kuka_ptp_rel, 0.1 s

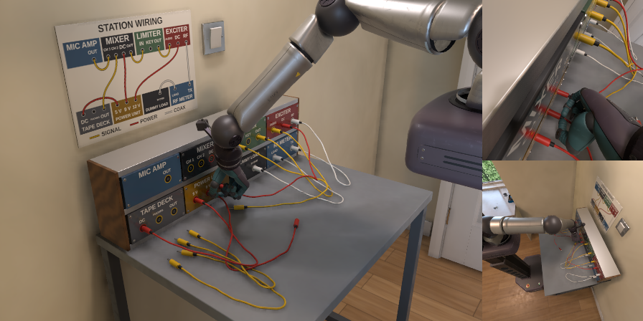R joints 13 87 41 74 82 -51 -11, 644 77 35, 33 36 -87, 1 -93 -37, 0, tips 17 37 106, 19 56 107, 7 44 68, -10 41 62, -22 40 55. Torso joints 848. Base. Camera -76 785 594, 61 -68 -41, -76 -65 -3

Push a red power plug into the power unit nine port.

PTP_REL {A1 0.04, A2 -0.07, A3 -0.01, A4 0.13, A5 -0.05, A6 0.01, A7 0.10}
GRIP(8.0)
SET_middle({middle_x -1.0, middle_y 0.3, middle_z 2.0})
SET_ring({ring_x 0.0, ring_y -0.2, ring_z 2.3})
